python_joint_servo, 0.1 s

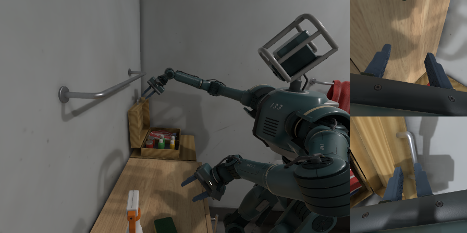R joints 94 56 -76 63 77 -61 100, 674 -473 322, 72 -3 -69, 69 -3 72, 20. L joints 96 57 -126 135 18 -50 -5, 432 152 101, 66 -30 -69, 63 -29 72, 58. Torso joints 393. Base. Camera 513 781 585, -2 -95 -30, -100 1 3
right.servo_j([1.645, 0.985, -1.320, 1.101, 1.338, -1.073, 1.738])
right.gripper.move(0.020)
left.servo_j([1.681, 0.993, -2.193, 2.351, 0.317, -0.876, -0.082])
left.gripper.move(0.058)
torso.move(0.393)
base.move(0.000, 0.000, 0.000)

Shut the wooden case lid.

right.servo_j([1.643, 0.954, -1.313, 1.049, 1.336, -1.053, 1.714])
